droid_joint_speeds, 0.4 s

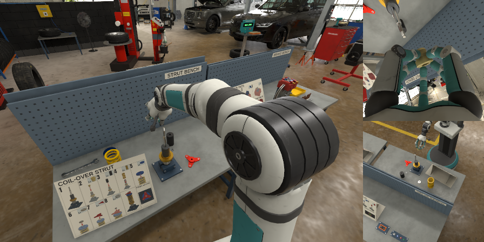R joints -8 5 108 0 25 0, 682 85 487, 66 9 -75, 74 10 67, 31, tips 0 -23 145, 23 -8 145, 14 19 145, -14 19 145, -22 -8 145. Torso joints 683. Base. Head -17 37. Camera 25 160 943, 76 -23 -61, -29 -96 0

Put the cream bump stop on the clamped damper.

[0.00, 0.00, 0.00, 0.00, 0.00, 0.00, 0.90, 0.000, 0.000, 0.000, 0.000, 0.000, 0.000, 0.000, 0.000, 0.000, 0.000, 0.000, 0.000, 0.000, 0.000, 0.000, 0.000, 0.074, -0.173, 0.133, 0.00, 0.00]
